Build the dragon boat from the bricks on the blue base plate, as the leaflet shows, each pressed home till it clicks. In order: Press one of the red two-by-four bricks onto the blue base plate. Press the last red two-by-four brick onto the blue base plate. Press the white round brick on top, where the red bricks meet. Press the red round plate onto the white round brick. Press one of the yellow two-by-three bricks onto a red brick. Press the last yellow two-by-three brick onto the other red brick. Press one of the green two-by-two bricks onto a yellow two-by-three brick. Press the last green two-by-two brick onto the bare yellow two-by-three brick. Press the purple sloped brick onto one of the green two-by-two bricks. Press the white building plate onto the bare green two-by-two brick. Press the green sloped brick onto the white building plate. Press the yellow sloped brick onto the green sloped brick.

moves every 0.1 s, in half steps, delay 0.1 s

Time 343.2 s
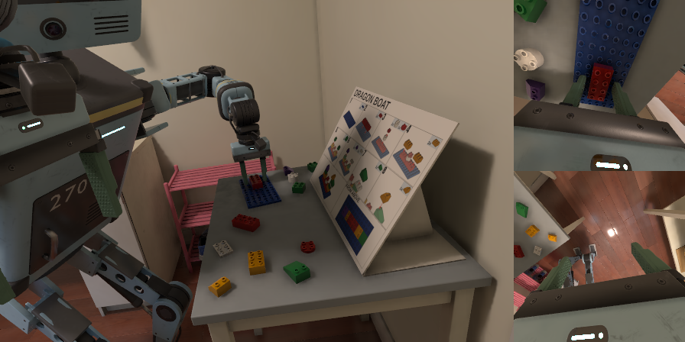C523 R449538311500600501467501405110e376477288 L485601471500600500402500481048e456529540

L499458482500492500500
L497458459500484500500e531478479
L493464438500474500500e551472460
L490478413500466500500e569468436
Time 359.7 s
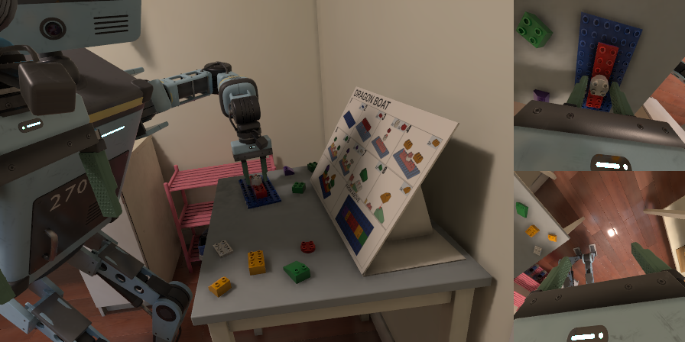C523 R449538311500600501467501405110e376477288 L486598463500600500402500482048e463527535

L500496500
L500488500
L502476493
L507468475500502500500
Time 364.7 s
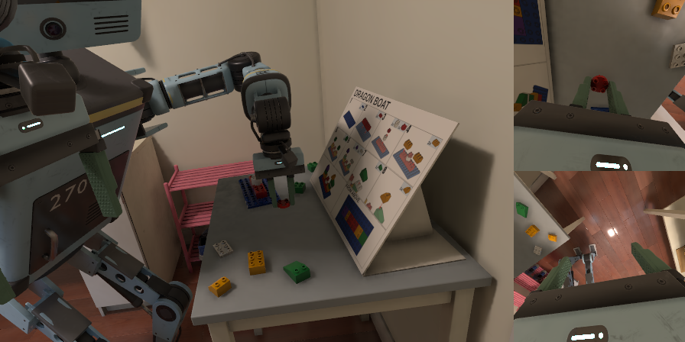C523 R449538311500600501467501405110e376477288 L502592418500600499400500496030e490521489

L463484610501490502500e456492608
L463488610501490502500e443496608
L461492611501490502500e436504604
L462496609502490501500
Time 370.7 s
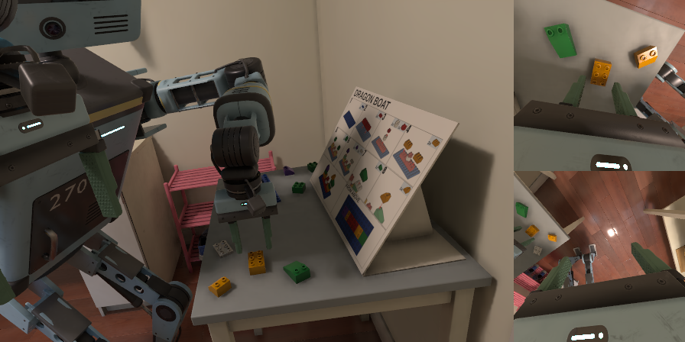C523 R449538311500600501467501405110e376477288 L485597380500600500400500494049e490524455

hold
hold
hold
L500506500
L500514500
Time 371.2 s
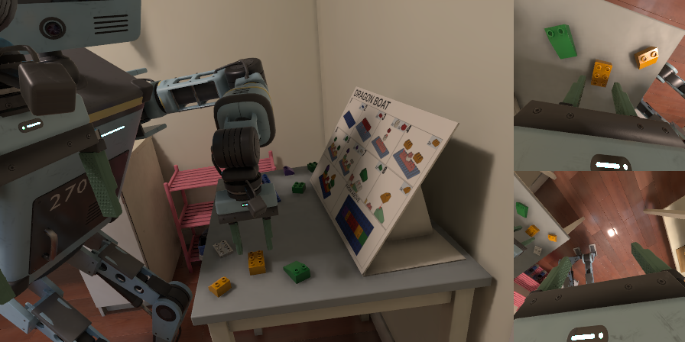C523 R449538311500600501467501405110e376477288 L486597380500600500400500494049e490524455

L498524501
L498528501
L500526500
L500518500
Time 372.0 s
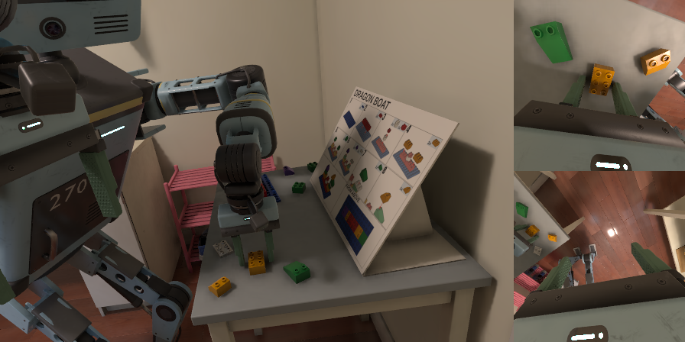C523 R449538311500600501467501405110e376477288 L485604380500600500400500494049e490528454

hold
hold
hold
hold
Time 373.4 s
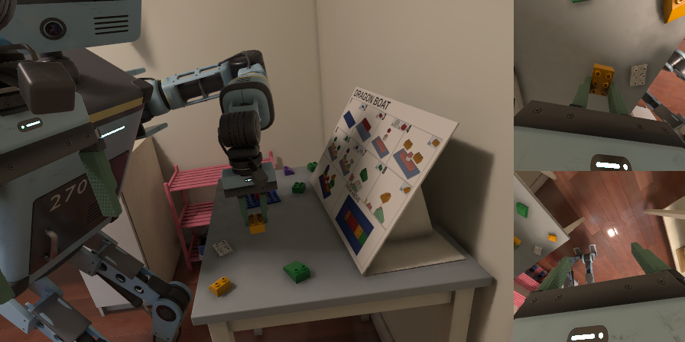C523 R449538311500600501467501405110e376477288 L487594405500600499401500490030e491520479

L508488621502494501500
L506494621502494499500e456500621
Re500498500 L504498617500494500500e445502613
L504502603e443508599
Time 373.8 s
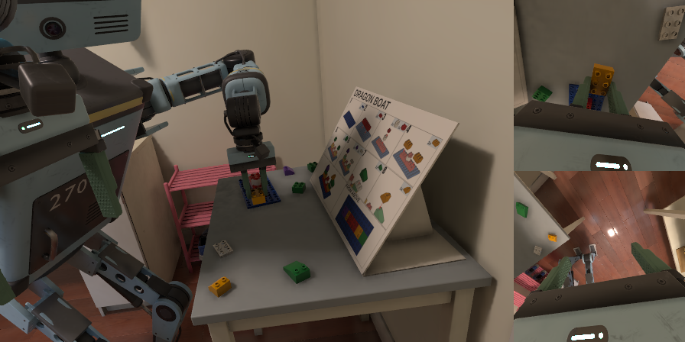C523 R449538311500600501467501405110e376477288 L488591431500600500401500485030e484520506

L504506586502496501500e450512579
L504504557
L502506530
L499508513500500500500
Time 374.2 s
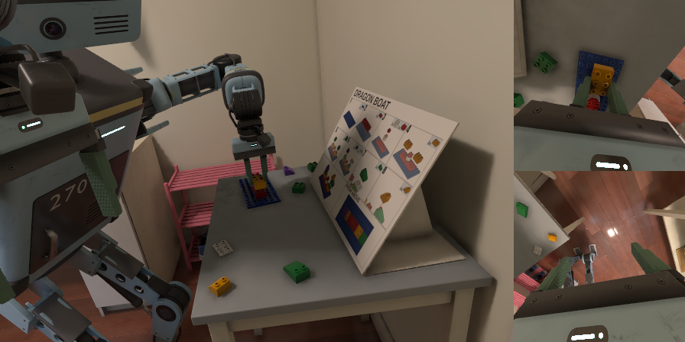C523 R449538311500600501467501405110e376477288 L488592450500600500402500482030e473522524

L501508504
L502508499
L500508500
L500506500
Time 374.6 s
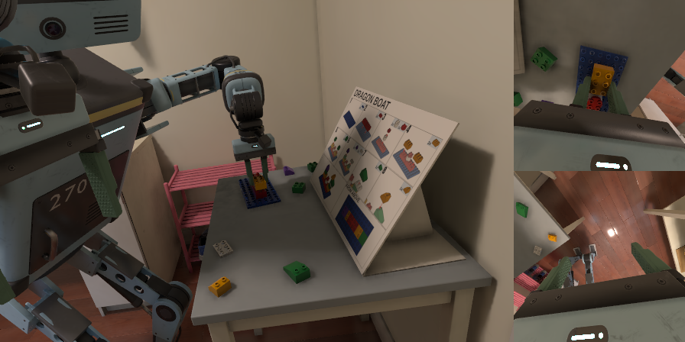C523 R449538311500600501467501405110e376477288 L489594452500600500402500482030e472523525

L500504500
hold
hold
hold
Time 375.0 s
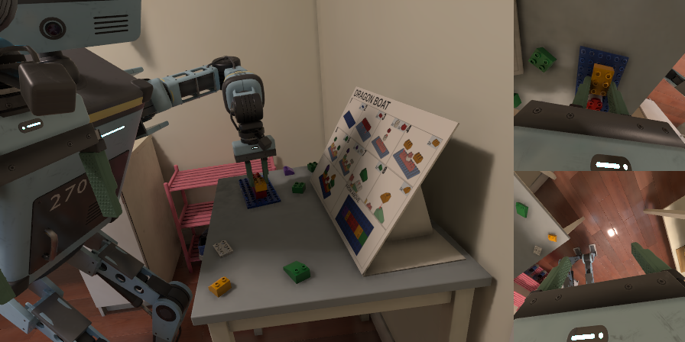C523 R449538311500600501467501405110e376477288 L489595452500600500402500482030e472523525

L499504498500498500500
L498508499
L498508501
L500506500
L500504500
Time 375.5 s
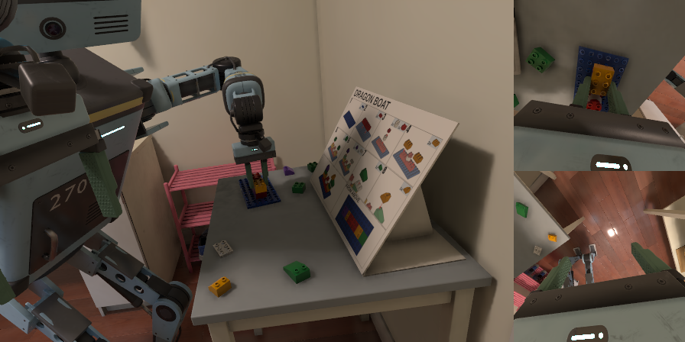C523 R449538311500600501467501405110e376477288 L488596452500600500402500481030e472524525

L500504500
L500504500
L500506500
L499512502
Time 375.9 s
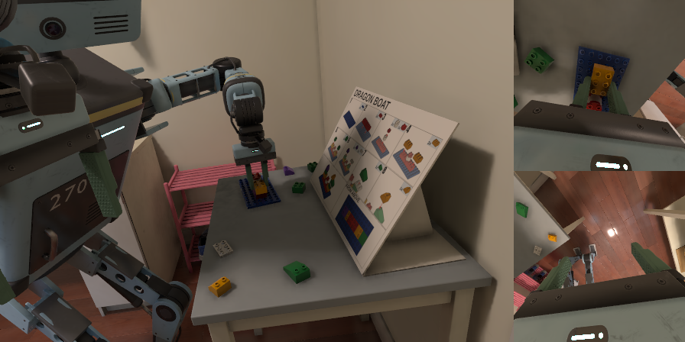C523 R449538311500600501467501405110e376477288 L488597452500600500402500481030e472524525

L499520502
L497522503
hold
L499512502
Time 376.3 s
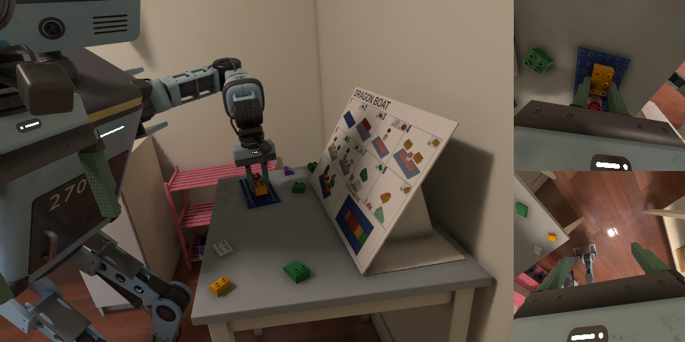C523 R449538311500600501467501405110e376477288 L488598452500600499402500481030e472525525

L500504500
hold
L500502500
hold
hold
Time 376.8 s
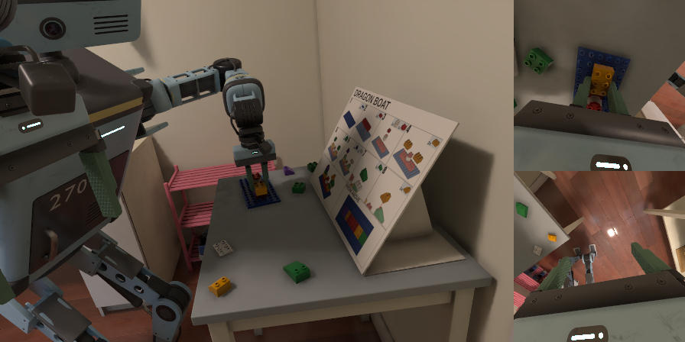C523 R449538311500600501467501405110e376477288 L488598452500600500402500481030e472525525

L500502500500500500518
hold
hold
hold
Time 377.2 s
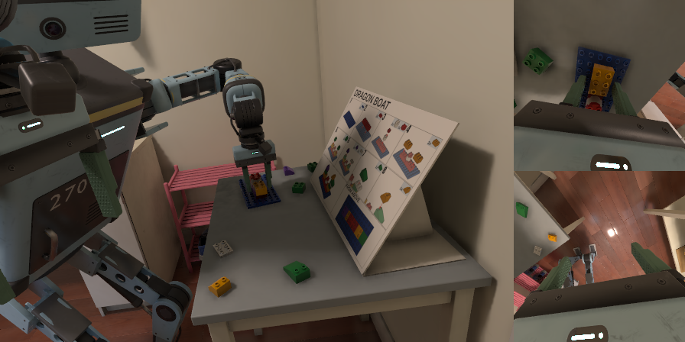C523 R449538311500600501467501405110e376477288 L488598452500600500402500481048e472525525

L500494500
L500482500
L500464500
L502446501500498500500e491476505
L513442509500488500500e488476510
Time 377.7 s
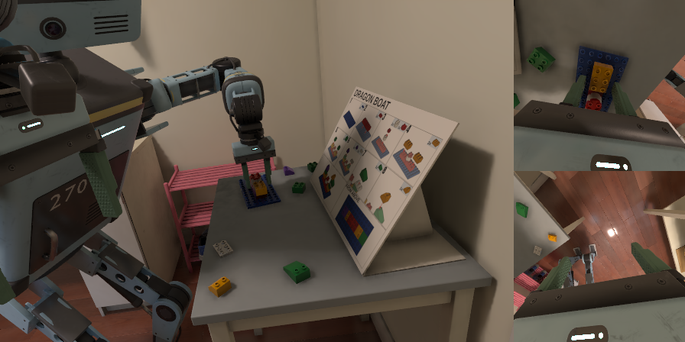C523 R449538311500600501467501405110e376477288 L488594452500600500402500481048e472524525

L527448521500474500500e484486515
L544466537500454500500e479492521
L562486551500436500500
L576502561502424499500
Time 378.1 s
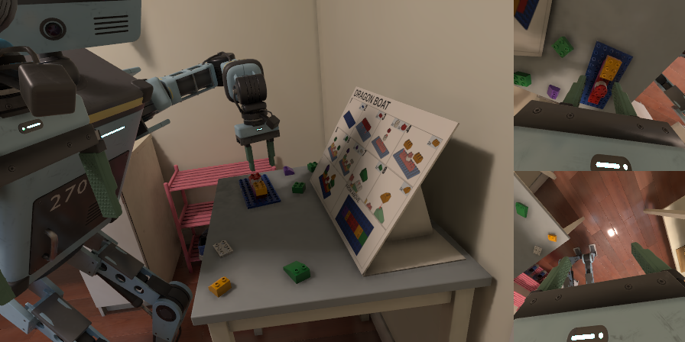C523 R449538311500600501467501405110e376477288 L494583456500600499408500462048e468520529

L581508566502418499500
L583510566502416499500
L583510566502414499500
L584510568502416499500e505498495
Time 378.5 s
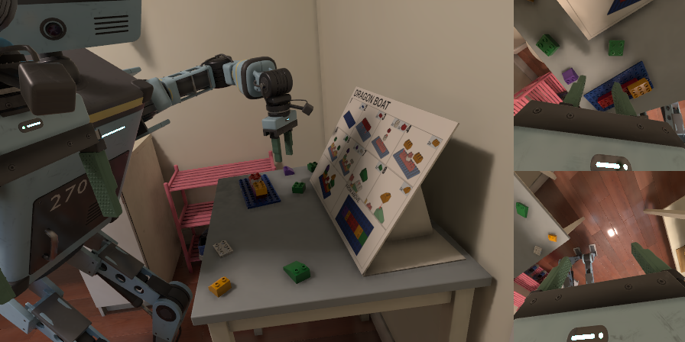C523 R449538311500600501467501405110e376477288 L511584470500600500446500416048e466522532

L583510566499416498500e511494488
L587510556501416498500
L588516546502416499500
L593520527502416499500
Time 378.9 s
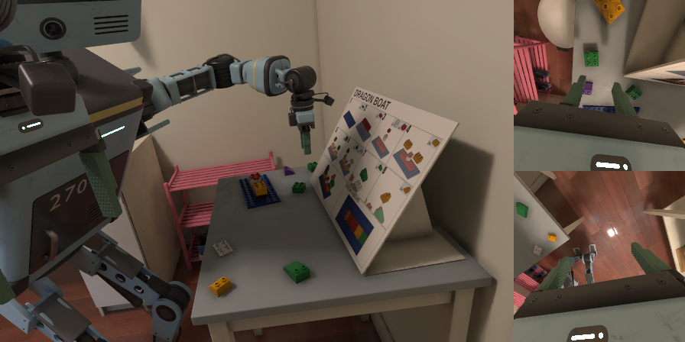C523 R449538311500600501467501405110e376477288 L530586484500600500508500400048e468522529

L596526510502416499500
L591530497501424498500
L577534493501438498500
L556530492501456498500
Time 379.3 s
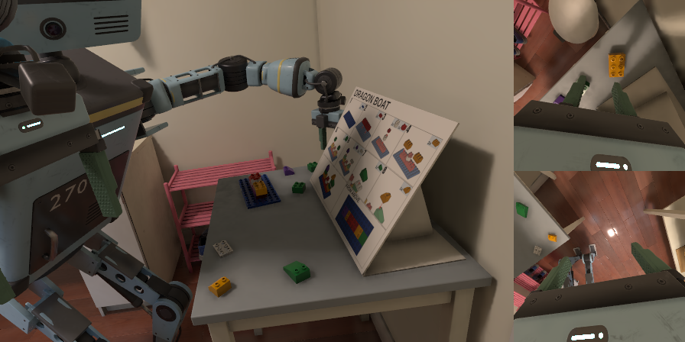C523 R449538311500600501467501405110e376477288 L550592488499600500565500424048e479524515

L531524493499474498500
L515514494499490498500
hold
L501500498500500500500
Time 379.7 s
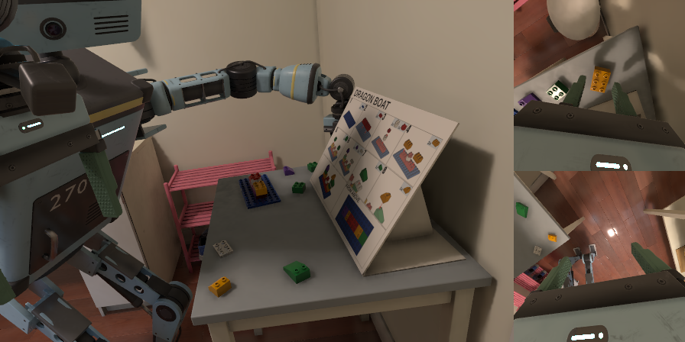C523 R449538311500600501467501405110e376477288 L558597487500600500581500441048e485528506

L500500500
hold
hold
L501506502
L501514502
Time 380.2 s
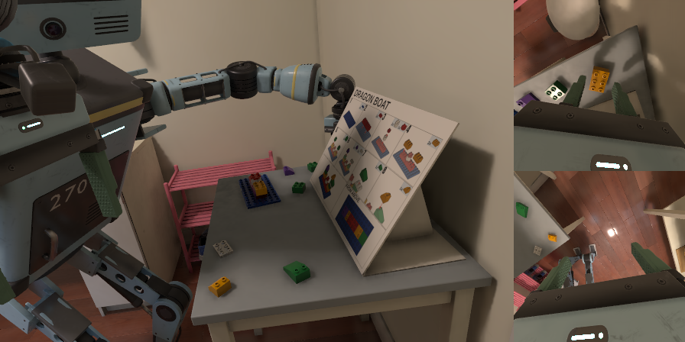C523 R449538311500600501467501405110e376477288 L558597487500600500581500441048e485528505

L502524501
L503530503
L501526502
L500518500
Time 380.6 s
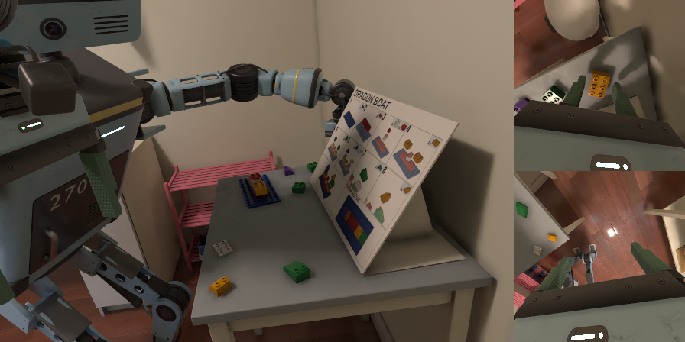C523 R449538311500600501467501405110e376477288 L559601488500600500581500441048e485531504

L500510500
L500504500
L500502500
L500502500500500500468
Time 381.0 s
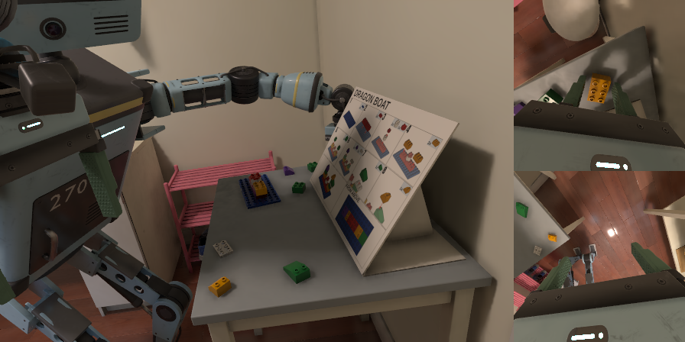C523 R449538311500600501467501405110e376477288 L559604488500600500581500441048e485532504

hold
hold
hold
hold
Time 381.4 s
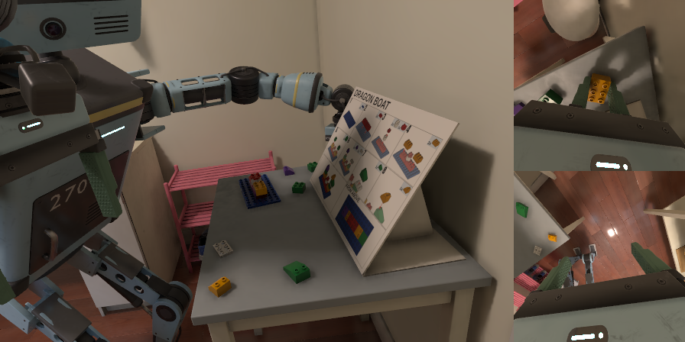C523 R449538311500600501467501405110e376477288 L559604488500600500581500441031e485532504

hold
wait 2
L498490501500502500500
L492480500500508500500
L478466502500522500500e486470531
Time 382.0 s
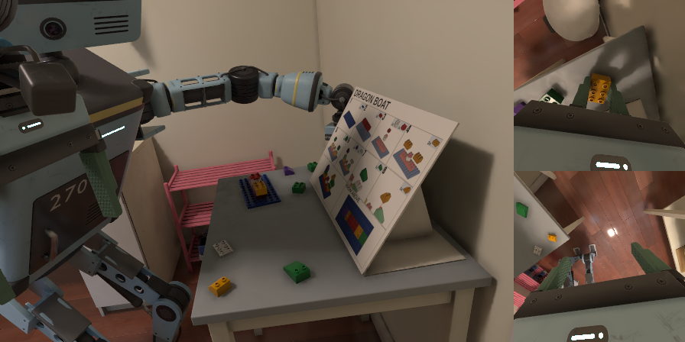C523 R449538311500600501467501405110e376477288 L558603488500600500580500440030e485532504

L462454507500538500500
L445446510500556500500
L428448510501570502500
L418456505499578502500
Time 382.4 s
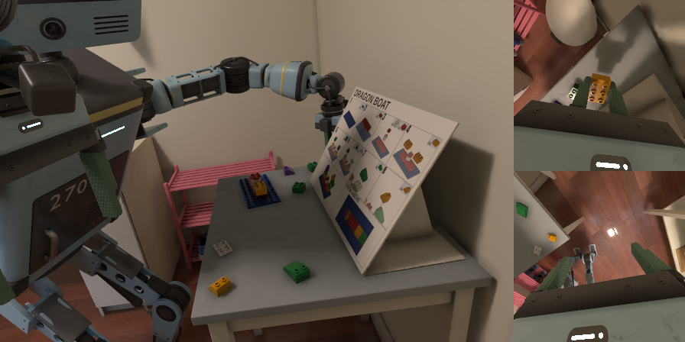C523 R449538311500600501467501405110e376477288 L548593489500600500555500417030e479525515

L414468498499582502500
L409484489499584502500
L407496479499582502500
L404506476501582502500e453506540
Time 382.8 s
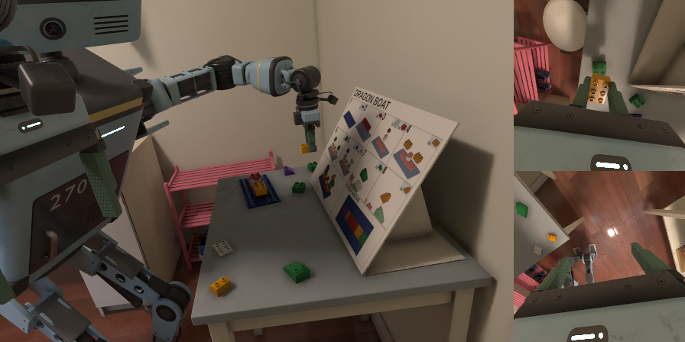C523 R449538311500600501467501405110e376477288 L529587488500600500496500400030e468523530

L405508473500582500500e457508533
L404508471498582501500e461510530
L403510474499582502500e464514527
L405508473499582502500e468512526
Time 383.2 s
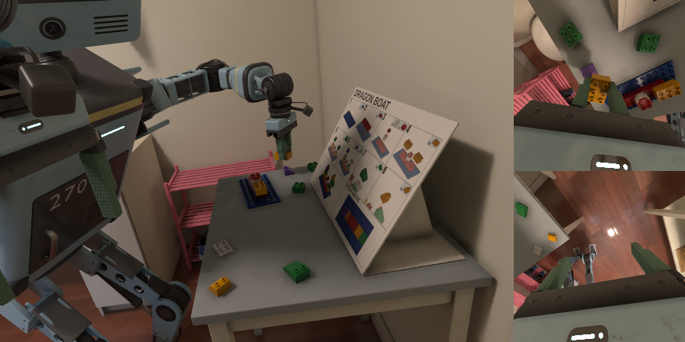C523 R449538311500600501467501405110e376477288 L508589482500600500438501421030e458525538

L407510473499580502500e472512518
L418510476501572502500e477508515
L432512482501560502500
L455512488499538502500
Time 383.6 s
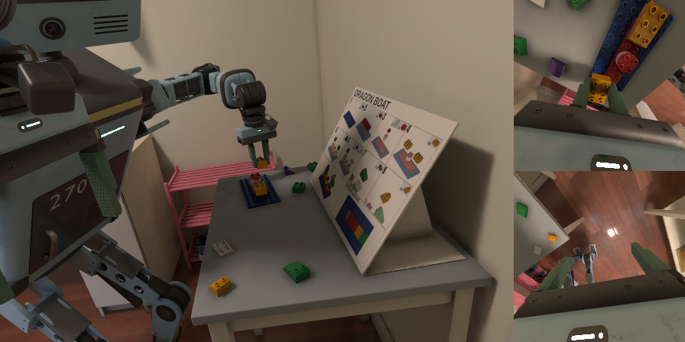C523 R449538311500600501467501405110e376477288 L489591476500600501405500468030e452528543

L475510493498520501500
L489508497500510500500
L498508499
L502508499
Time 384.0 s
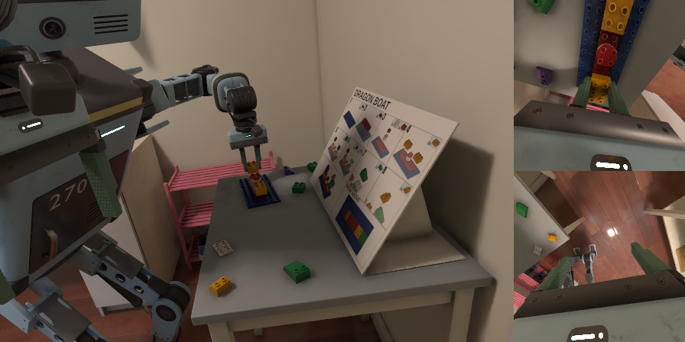C523 R449538311500600501467501405110e376477288 L484593475500600500402500483030e450529544

L502508499
L500506500
L500504500
hold
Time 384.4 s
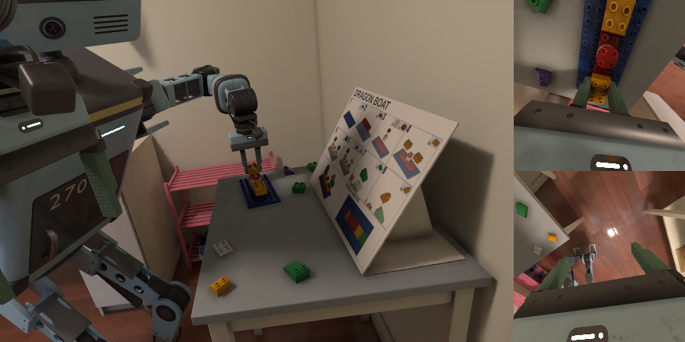C523 R449538311500600501467501405110e376477288 L484595475500600500402500482030e451529543

L500502500
hold
hold
L498504501
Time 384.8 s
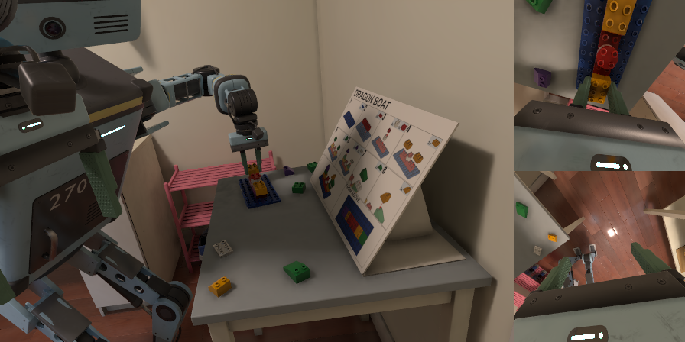C523 R449538311500600501467501405110e376477288 L484595475500600500402500482030e451529543

L498508501499498498500
L500508500
L500506500
L500506500
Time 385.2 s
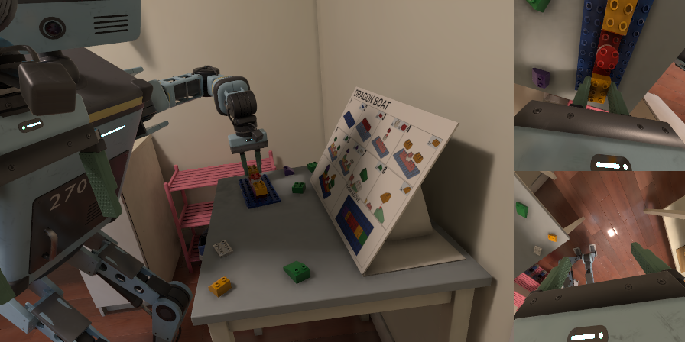C523 R449538311500600501467501405110e376477288 L484596475501600500402501481030e450529543

hold
L500504500
L500506500
L498512501
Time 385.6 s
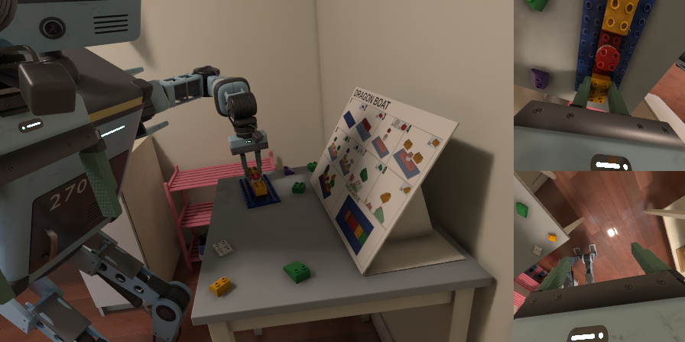C523 R449538311500600501467501405110e376477288 L484597475501600500402501481030e451529543

L496520501
L497520503
hold
L498510501
L500504500
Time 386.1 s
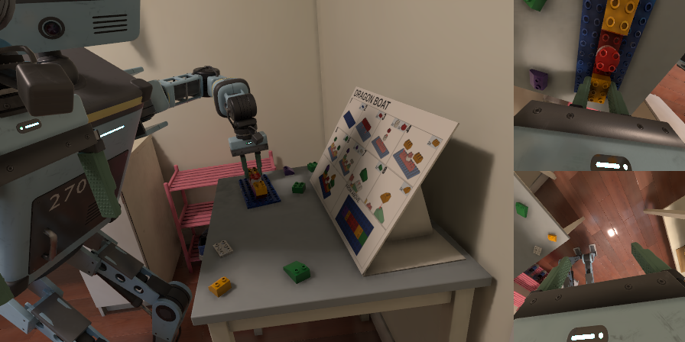C523 R449538311500600501467501405110e376477288 L484598475501600500402501481030e451530543

L500502500
hold
hold
L500502500500500500518
hold
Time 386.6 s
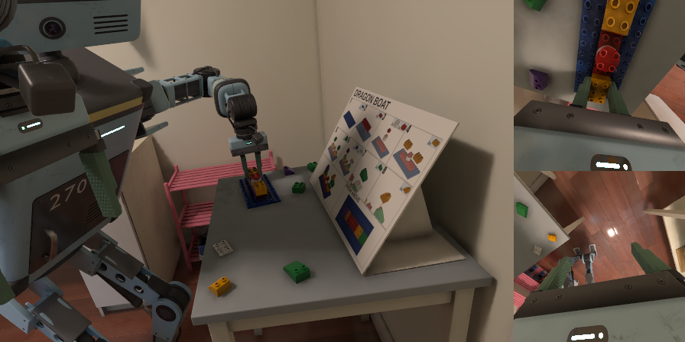C523 R449538311500600501467501405110e376477288 L484598475501600500402501481030e451530543

hold
hold
L500494500
L500484500501500502500
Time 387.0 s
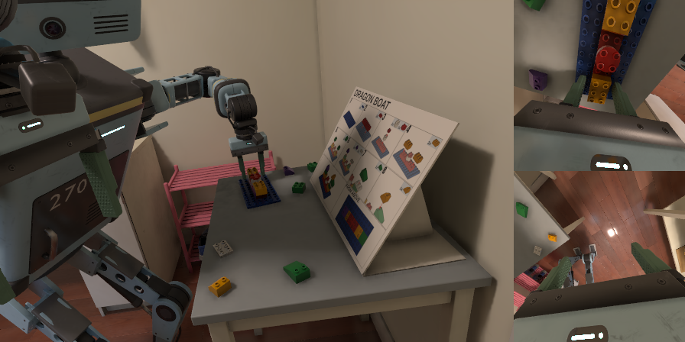C523 R449538311500600501467501405110e376477288 L484599475501600500402501481048e451530543

L501472498501498502500
L509462493498494501500
L521462486500482500503
Re498500501 L538468474500466500500e538476474
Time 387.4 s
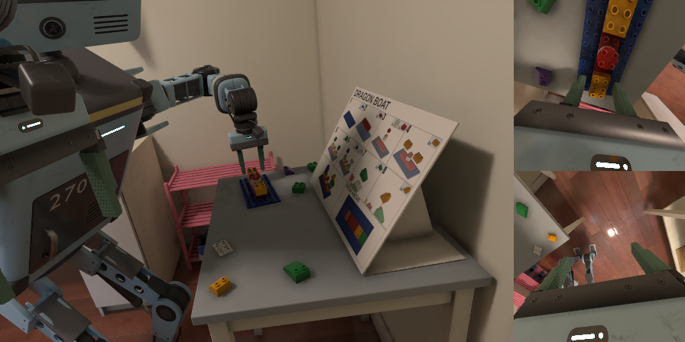C523 R449538311500600501467501405110e376477288 L485593474500600500402500479048e451529543

L557480461500450500500
L575498449500436500500
L582514443500430500505
L582522443502428499500e569486430
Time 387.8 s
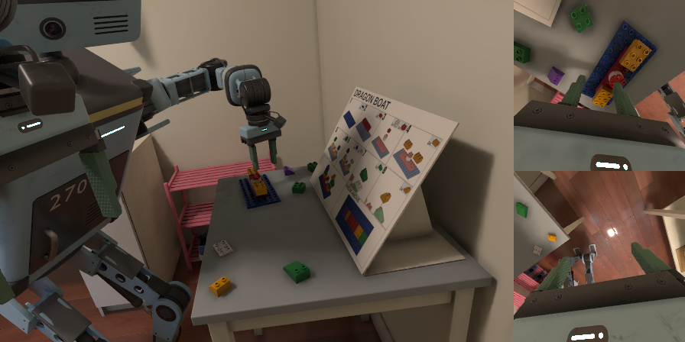C523 R449538311500600501467501405110e376477288 L496589466500600500416500446051e462524535

L573526450502434499500e558488435
L559528460499446498500
L540526474499464498500
L521520486499480498500
